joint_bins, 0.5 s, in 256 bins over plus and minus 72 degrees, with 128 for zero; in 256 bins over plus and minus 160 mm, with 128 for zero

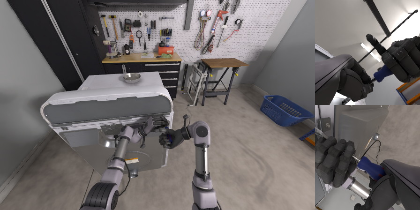R joints 37 -7 98 64 -111 130, 557 8 914, -5 98 17, 0 17 -99, 15, tips 20 10 122, 21 40 65, 5 42 66, -11 37 61, -27 36 54. L joints 49 -4 43 122 -78 -96, 646 -54 903, 18 -98 -4, -1 4 -100, 0, tips 15 -43 123, 21 -49 125, 5 -48 123, -11 -52 121, -29 -53 108. Torso joints 262. Base. Head 0 40. Camera 245 -1 1385, 77 0 -64, 0 -100 0

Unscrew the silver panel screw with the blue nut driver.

128 128 128 128 128 128 41 128 128 128 128 128 128 128 125 125 128 127 127 128 128 128 128 128 128 128 128 128 1 128 128 128 128 128 128 128 128 128 128 128 128 128 128 128 128 128 128 128 128 128
